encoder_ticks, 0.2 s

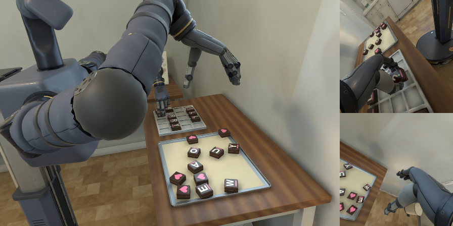R joints 116 42 -76 111 -96 99 -113, 489 -141 408, 0 0 -100, 100 0 0, 96, tips 15 -12 123, 21 106 124, 4 106 125, -13 107 122, -28 104 102. L joints 88 97 -107 94 128 -73 -100, 337 485 67, 0 0 -100, -10 99 0, 37, tips 15 -21 125, 23 -73 126, 6 -73 125, -10 -41 61, -22 -40 55. Torso joints 719. Camera 374 -742 601, 1 91 -41, 99 -5 -10
3362,2526,1180,3306,957,3170,764,96,15,-12,123,21,106,124,4,106,125,-13,107,122,-28,104,102,3052,3151,826,3114,3504,1217,913,37,15,-21,125,23,-73,126,6,-73,125,-10,-41,61,-22,-40,55,719

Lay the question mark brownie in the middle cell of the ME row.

3362,2525,1180,3306,957,3170,764,96,15,-12,123,21,106,124,4,106,125,-13,107,122,-28,104,102,3036,3138,806,3100,3516,1244,888,22,15,-25,124,23,-71,126,6,-71,125,-10,-41,61,-20,-40,56,719
